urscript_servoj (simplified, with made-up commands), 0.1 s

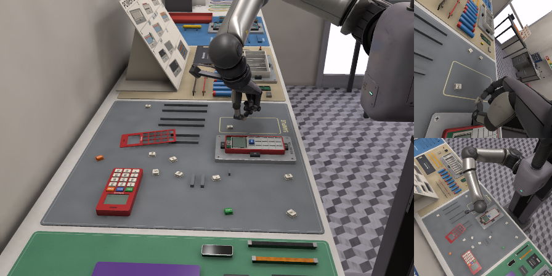R joints 113 26 61 107 119 95 14, 377 -69 44, -1 14 -99, -58 -80 -11, 3, tips 14 28 91, 15 50 92, 6 36 57, -8 34 51. Torso joints 726. Base. Camera 417 764 473, 5 -86 -50, -100 -6 -1
servoj([1.9738, 0.4569, 1.0639, 1.8730, 2.0781, 1.6642, 0.2525])
rq_move(245)
set_thumb([0.014, 0.028, 0.091])
set_index([0.015, 0.050, 0.092])
set_middle([0.006, 0.036, 0.057])
set_ring([-0.008, 0.034, 0.051])
set_torso([0.726])
set_base([0.000, 0.000, 0.0000])

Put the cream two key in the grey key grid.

servoj([1.9679, 0.3356, 1.1268, 1.9422, 1.9927, 1.6560, 0.0715])
rq_move(255)
set_thumb([0.014, 0.030, 0.090])
set_index([0.015, 0.047, 0.091])
set_middle([0.006, 0.036, 0.058])
